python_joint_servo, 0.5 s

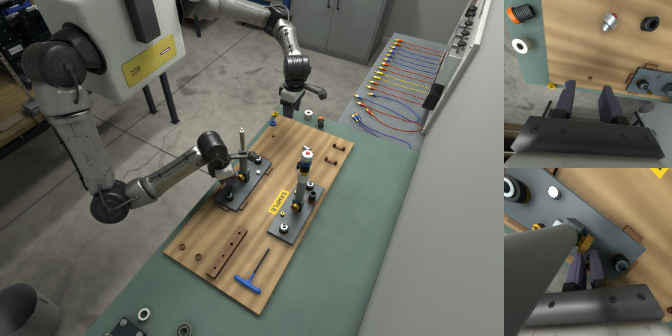R joints 16 19 -50 117 22 -96 12, 370 -46 63, 19 18 -97, 70 -71 0, 10. L joints 47 55 -63 117 65 -92 55, 432 269 159, 0 0 -100, -1 -100 0, 40. Torso joints 469. Base. Camera 754 -534 865, -33 54 -77, 86 51 -1
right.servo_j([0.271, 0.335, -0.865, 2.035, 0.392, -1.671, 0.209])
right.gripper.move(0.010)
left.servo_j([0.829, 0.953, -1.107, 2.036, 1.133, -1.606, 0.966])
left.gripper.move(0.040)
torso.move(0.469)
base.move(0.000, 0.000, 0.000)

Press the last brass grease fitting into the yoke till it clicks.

right.servo_j([0.269, 0.334, -0.867, 2.021, 0.388, -1.658, 0.207])
right.gripper.move(0.000)
left.servo_j([0.829, 0.952, -1.107, 2.036, 1.133, -1.606, 0.966])
